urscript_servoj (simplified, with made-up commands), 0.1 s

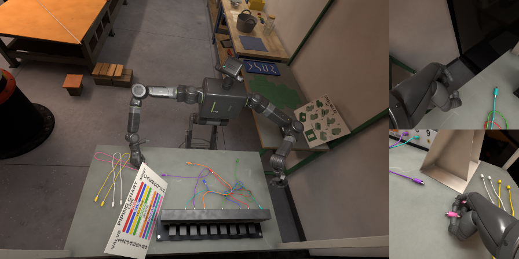R joints 94 94 -130 90 138 -20 -32, 361 -513 845, 3 36 -93, 100 -10 0, 1, tips 17 34 105, 23 57 107, 7 44 71, -10 40 63, -21 39 57. L joints 76 57 -82 99 47 -88 127, 539 360 965, 29 -19 -94, -24 -96 12, 14, tips 17 -27 106, 17 -68 108, 6 -43 74, -10 -40 66, -22 -39 60. Torso joints 337. Base. Camera 870 -355 2057, -56 14 -81, 3 99 15
right: servoj([1.6392, 1.6358, -2.2678, 1.5727, 2.4158, -0.3574, -0.5633])
right: rq_move(252)
right: set_thumb([0.017, 0.034, 0.105])
right: set_index([0.023, 0.057, 0.107])
right: set_middle([0.007, 0.044, 0.071])
right: set_ring([-0.010, 0.040, 0.063])
right: set_little([-0.021, 0.039, 0.057])
left: servoj([1.3343, 0.9948, -1.4288, 1.7284, 0.8174, -1.5300, 2.2099])
left: rq_move(218)
left: set_thumb([0.017, -0.027, 0.106])
left: set_index([0.017, -0.068, 0.108])
left: set_middle([0.006, -0.043, 0.074])
left: set_ring([-0.010, -0.040, 0.066])
left: set_little([-0.022, -0.039, 0.060])
set_torso([0.337])
set_base([0.000, 0.000, 0.0000])

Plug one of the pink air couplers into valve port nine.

right: servoj([1.6328, 1.6540, -2.2294, 1.5877, 2.3466, -0.3781, -0.4999])
right: rq_move(255)
right: set_thumb([0.018, 0.039, 0.103])
right: set_index([0.019, 0.051, 0.104])
right: set_middle([0.007, 0.044, 0.068])
right: set_ring([-0.010, 0.040, 0.060])
right: set_little([-0.020, 0.039, 0.055])
left: set_index([0.017, -0.068, 0.107])
left: set_little([-0.021, -0.039, 0.060])
set_base([0.000, 0.000, -0.0003])
